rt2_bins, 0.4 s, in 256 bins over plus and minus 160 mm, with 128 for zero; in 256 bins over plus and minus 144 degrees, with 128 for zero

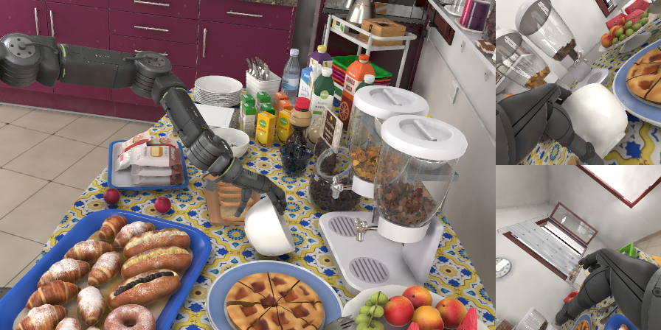R 486 -57 1085, 32 94 16, 94 -33 4, 81, tips 13 -10 103, 18 89 104, 3 90 105, -11 90 102, -24 88 86. L 541 584 836, 21 22 -95, -65 -70 -30, 81, tips 13 22 96, 17 -83 106, 3 -85 105, -10 -82 102, -23 -79 90. Camera 1300 -162 1548, -65 58 -48, 63 77 9

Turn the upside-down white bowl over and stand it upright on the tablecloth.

0 128 128 128 128 128 128 0 128 128 128 128 128 128 128 128 128 128 128 128 128 128 128 109 108 118 129 127 128 0 128 123 131 128 128 128 128 131 128 128 130 128 128 129 129
